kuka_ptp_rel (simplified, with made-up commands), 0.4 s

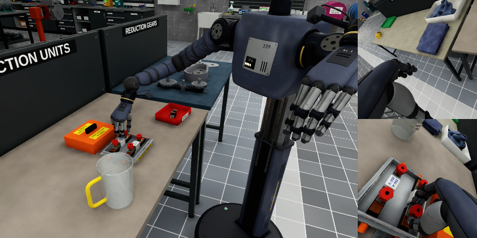R joints 9 55 -20 92 69 -50 -25, 501 -371 60, -1 -1 -100, 85 53 -1, 32, tips 15 23 124, 23 70 126, 6 70 126, -10 40 66, -21 39 60. L joints 50 75 -11 122 78 -100 34, 438 370 447, 0 0 -100, -100 0 0, 96, tips 15 12 123, 21 -106 124, 4 -106 125, -13 -107 122, -28 -104 102. Torso joints 895. Base. Camera 864 549 659, -51 -71 -48, -82 58 2

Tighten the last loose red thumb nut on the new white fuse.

R: PTP_REL {A1 18.06, A2 -5.14, A3 -9.43, A4 -20.55, A5 19.70, A6 -25.53, A7 -53.00}
R: GRIP(32.7)
L: PTP_REL {A1 0.09, A2 -0.04, A3 -0.04, A4 -0.06, A5 -0.01, A6 -0.05, A7 -0.04}
